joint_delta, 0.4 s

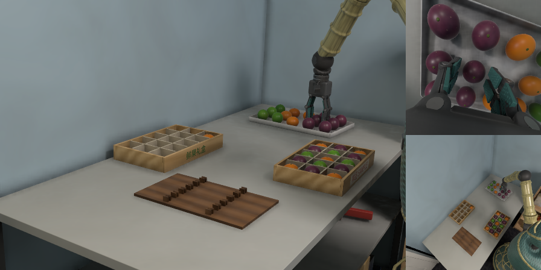R joints 148 35 -42 97 -2 -37 58, 510 -787 833, 0 0 -100, 95 -32 0, 60. Torso joints 542. Base. Camera 255 1309 1321, 33 -90 -28, -94 -35 3

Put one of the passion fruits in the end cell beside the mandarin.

R500500500499500499500479
